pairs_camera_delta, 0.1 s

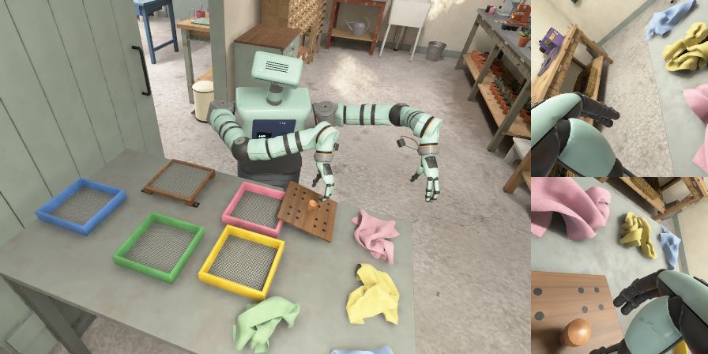R 188 51 1093, -32 68 66, 36 73 -58, 52, tips 12 7 105, 18 71 106, 4 71 106. L 514 40 1024, -5 77 63, -18 -63 76, 81, tips 13 10 103, 18 -89 104, 3 -90 105. Base. Camera 858, 4 -77 -63

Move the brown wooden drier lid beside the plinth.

R: position x=+4 y=+13 z=+14 rotation rx=+0.0 ry=-0.8 rz=-0.4 grip=+1 index index_x=+0 index_y=+0 index_z=+0 middle middle_x=+0 middle_y=+0 middle_z=+0 | L: position x=+0 y=+0 z=+0 | base forward=+0 left=+0 turn_left=+0.0
